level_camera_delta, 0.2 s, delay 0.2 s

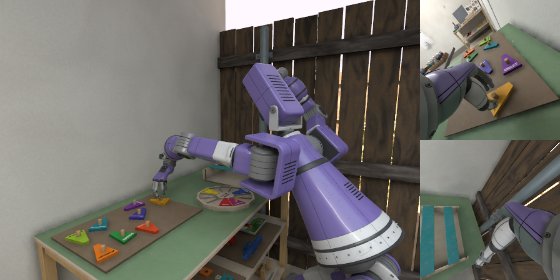R 350 33 1416, 0 100 0, -21 0 98, 96, tips 15 -12 123, 21 106 124, 4 106 125, -13 107 122. L -246 416 1084, 0 100 0, 43 0 90, 30, tips 16 -24 125, 24 -70 125, 7 -70 126, -10 -40 66. Base. Camera 469, 0 14 99, 100 2 0

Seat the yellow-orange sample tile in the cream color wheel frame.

R500500500t500500500i500500500m500500500r500500500 L500517501500500500486t500493500i500507500m500508500r500500499 B500500500
